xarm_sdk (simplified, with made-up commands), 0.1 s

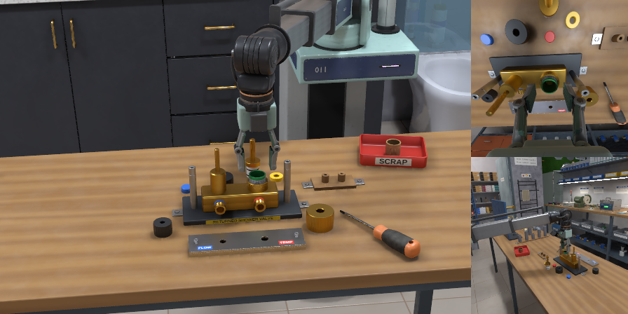R 828 -327 106, 0 0 -100, 0 100 0, 50. Base. Camera 2130 -461 798, -89 6 -46, 8 100 -2
arm.set_servo_cartesian([827.7, -326.6, 105.7, 179.9, 0.0, -180.0])
arm.set_gripper_position(444)
base.move(0.0, 0.0, 0.0)

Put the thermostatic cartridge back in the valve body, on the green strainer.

arm.set_servo_cartesian([786.3, -325.0, 133.2, 180.0, 0.0, -180.0])
arm.set_gripper_position(302)
base.move(0.0, 0.1, 0.0)
